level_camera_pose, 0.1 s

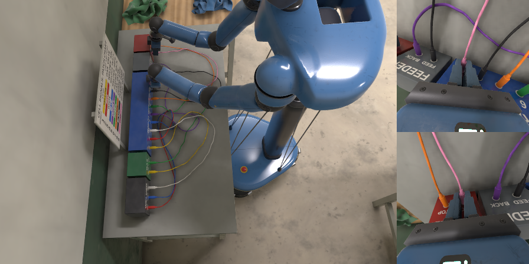R -330 1442 1087, -20 98 0, 4 1 -100, 12. L -323 1443 884, -21 93 29, 3 30 -95, 12. Base. Camera 2343, -6 92 38, 100 6 0
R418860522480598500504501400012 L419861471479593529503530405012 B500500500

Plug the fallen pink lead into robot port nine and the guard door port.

R418860522480598500504500400027 L420861471480594529503530405027
